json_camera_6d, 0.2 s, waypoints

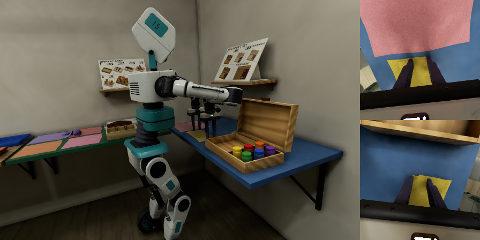R 209 113 1249, 8 97 23, -94 15 -30, 38. L 133 70 1462, 7 97 23, 94 -15 31, 38. Base. Camera 1234, -8 -97 -23
{"right": {"position": [0.209, 0.113, 1.249], "rotation": [0.328, 0.196, -0.924, -0.941, 0.147, -0.303], "gripper": 0.038}, "left": {"position": [0.133, 0.070, 1.462], "rotation": [-0.332, -0.197, 0.922, 0.940, -0.147, 0.308], "gripper": 0.038}, "base": [0.000, 0.000, 0.000]}

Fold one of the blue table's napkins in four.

{"right": {"position": [0.209, 0.115, 1.249], "rotation": [0.329, 0.197, -0.924, -0.941, 0.147, -0.304], "gripper": 0.038}, "left": {"position": [0.133, 0.073, 1.463], "rotation": [-0.333, -0.197, 0.922, 0.940, -0.147, 0.308], "gripper": 0.038}, "base": [0.000, 0.000, 0.000]}
